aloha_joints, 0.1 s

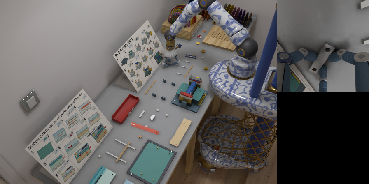R joints 17 52 21 99 -30 34 -109, 539 -13 -1, 0 0 -100, -65 76 0, 26, tips 0 -22 132, 18 11 132, -18 11 131. Torso joints 580. Base. Camera -139 1261 1290, 42 -54 -73, -84 -53 -9
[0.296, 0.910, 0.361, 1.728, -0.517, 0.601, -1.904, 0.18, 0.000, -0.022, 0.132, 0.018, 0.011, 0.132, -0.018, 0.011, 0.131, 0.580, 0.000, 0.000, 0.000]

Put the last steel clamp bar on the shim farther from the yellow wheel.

[0.301, 0.897, 0.366, 1.736, -0.514, 0.607, -1.906, 0.08, 0.000, -0.019, 0.131, 0.016, 0.008, 0.131, -0.016, 0.008, 0.131, 0.580, 0.000, 0.000, 0.000]
